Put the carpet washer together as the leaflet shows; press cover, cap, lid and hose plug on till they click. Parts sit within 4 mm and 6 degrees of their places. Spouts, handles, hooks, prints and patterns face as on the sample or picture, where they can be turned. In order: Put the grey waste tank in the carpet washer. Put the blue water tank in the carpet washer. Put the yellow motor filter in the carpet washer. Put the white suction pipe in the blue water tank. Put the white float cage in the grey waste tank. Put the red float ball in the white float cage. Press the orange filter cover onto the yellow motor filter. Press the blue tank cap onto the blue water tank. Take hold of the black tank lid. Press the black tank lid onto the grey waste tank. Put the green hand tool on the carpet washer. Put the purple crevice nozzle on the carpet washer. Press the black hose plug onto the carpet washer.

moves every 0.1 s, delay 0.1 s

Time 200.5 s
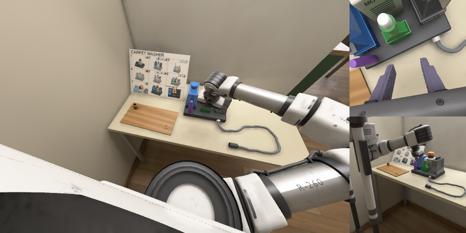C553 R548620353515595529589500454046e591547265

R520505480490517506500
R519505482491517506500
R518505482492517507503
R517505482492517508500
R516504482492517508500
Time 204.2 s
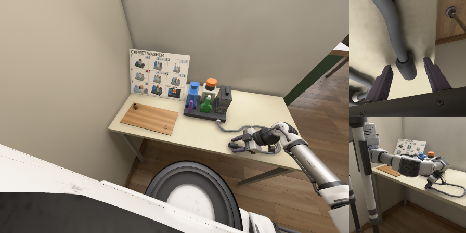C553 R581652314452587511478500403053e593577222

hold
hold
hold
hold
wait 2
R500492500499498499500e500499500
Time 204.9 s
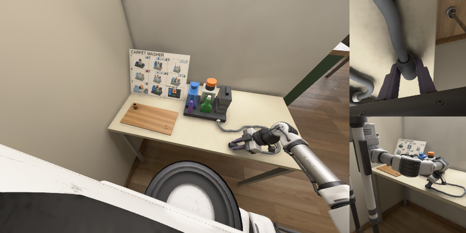C553 R581652314452587511478500403027e593577222

R499483502499496497500e502491503
R496478507499492493500
R493478512499489490500
R491478515498486488500
R491480517499485487500
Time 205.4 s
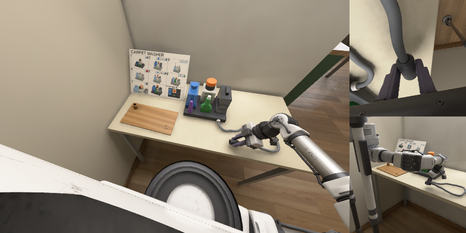C553 R580644317458591506488500401027e594571226

R491483518500485486500
R492485518501485486500
R492487517501485486500
R493488516502485486500
R494488515503485487500
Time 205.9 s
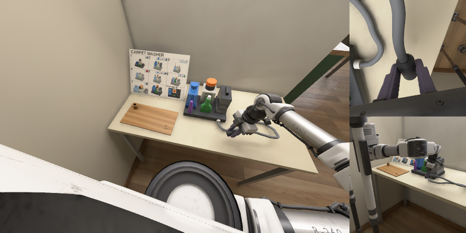C553 R575635326481598497514500401027e595558240

R494488515504485487500
R495489515505485487500
R494490514505485487500
R495490514506485487500
R495489515506485487500
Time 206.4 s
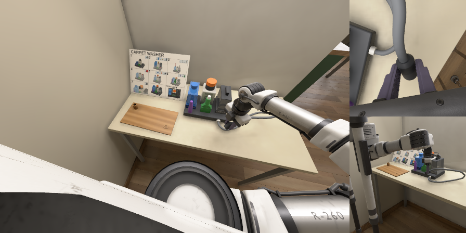C553 R573630333505600502540500408027e594550248

R494489515507484488500
R494489515508484489500e500503503
R494489515509485489500e504514499
R494489515509485489500e503510499
R494489516509485490500
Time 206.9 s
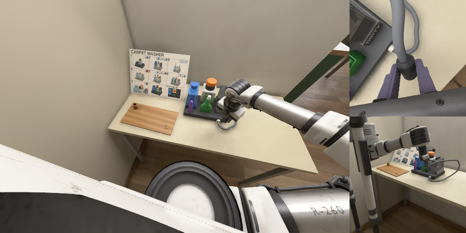C553 R570624341523596519563500423027e593548250

R493488516510485490500
R493488516511485491500
R492488517511485492500
R491488518512485493500
R490487518512485493500
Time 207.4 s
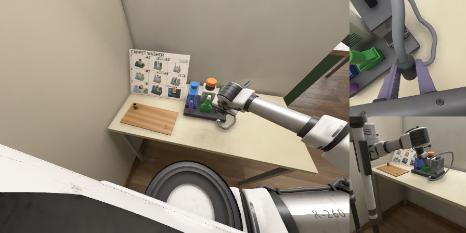C553 R566618350530586542581500442027e593548249

R490486518512485493500
R489484519513485493500
R488484521514485495500
R486483522514484496500
R485482523513484496500
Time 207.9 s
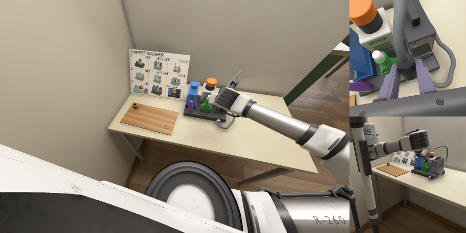C553 R561611359525571566594500465027e594552246

R484482524513485496500e503512500
R484486524512487498500e503513504
R486491521510489499500
R490498514508492499500
R494503508506495499500
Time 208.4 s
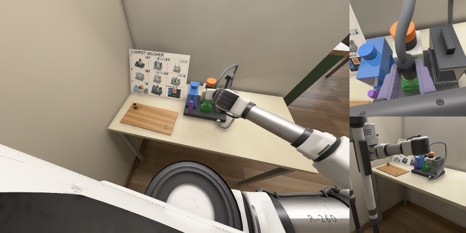C553 R553603371509554584599500489027e596558247

hold
R499502501501499500500
hold
R500500500
hold
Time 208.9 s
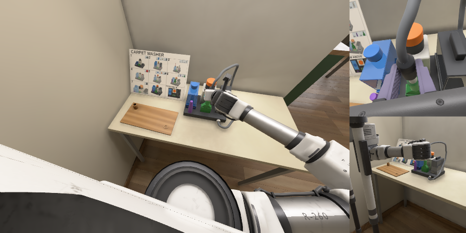C553 R551604373506550586600500493027e597564247

hold
R500504501502499499500
R500507501504499499500
R500509501
R500508500
R500507500
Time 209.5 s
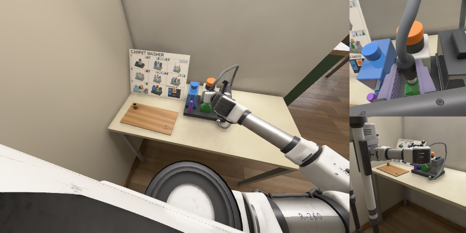C553 R551607374505547588600500494027e597569247

R500507500
R500507500e500505500
R500506500e499503502
R500503500e499501502
R500502500500500500500e500501500
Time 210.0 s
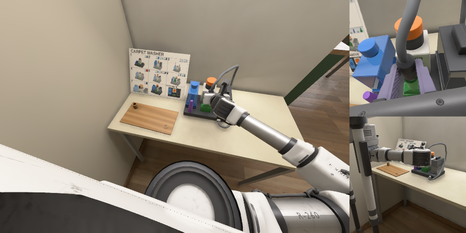C553 R551609374505547588600500494027e597571247

Re500502500
hold
hold
R500505500
R500508500
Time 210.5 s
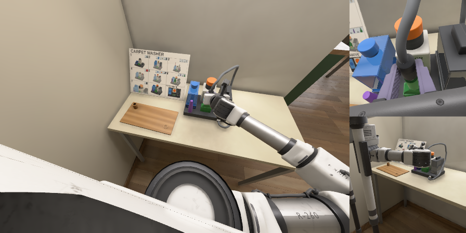C553 R551609374505546588600500494027e597572247

R500510501
R500509501
R500511502497500501500
R501514503496500501500
R501515504495499500500
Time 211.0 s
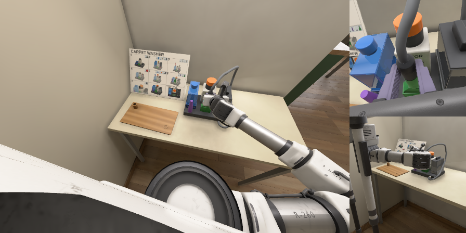C553 R551612374505547588600501494027e597575247

R500515503
R500516503496500501500
R501515502
R501512501497500501500
R500507500498500501500e500498500
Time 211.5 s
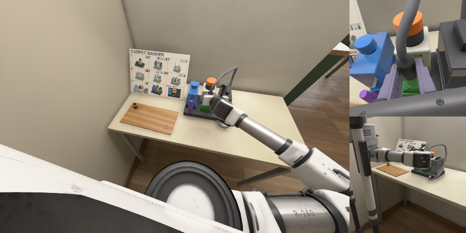C553 R551612375505547588600500495027e597574248

R500503500499500500500e500497500
R500500499500500500500e501497500
R500497499
R500495500
R500495500500500500500
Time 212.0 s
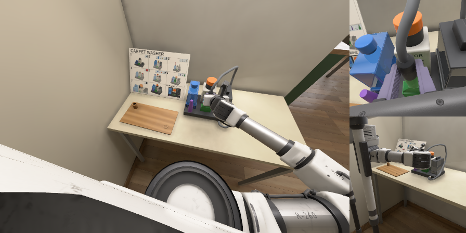C553 R551611373505547588600500494027e597573246

hold
hold
hold
R500502500
R500504500500500500514
hold
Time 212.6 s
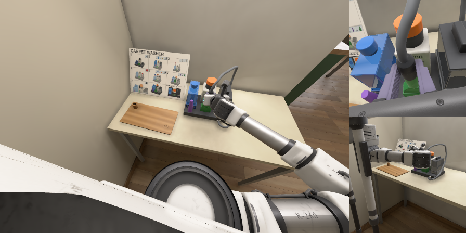C553 R551611374505547588600500494027e597573246

hold
hold
hold
hold
hold
hold
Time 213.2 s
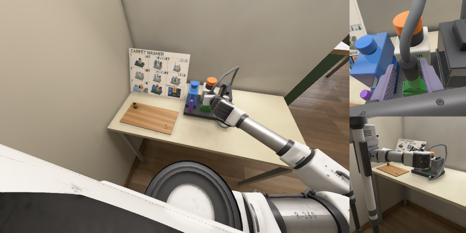C553 R551611374505547588600500494041e597574246

R500496491
R501491481
R504485472e497483468
R508483467e493477461
R513484467e490473456
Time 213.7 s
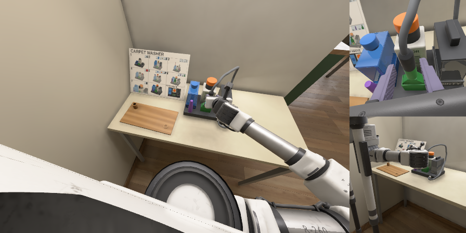C553 R552607365505546588600500494041e597571239

R517486470
R517489478
R514492485
R508496493
hold
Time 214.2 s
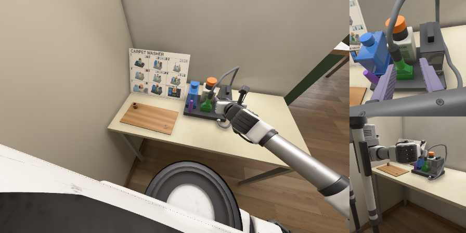C553 R560601353505547588600500494041e591559219

hold
hold
hold
hold
hold
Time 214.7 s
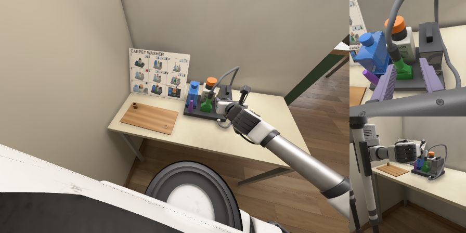C553 R560601353505547588600500494041e591559219

hold
hold
hold
hold
hold
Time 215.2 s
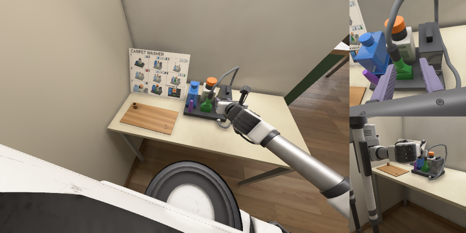C553 R560601353505547588600500494041e591559219

done
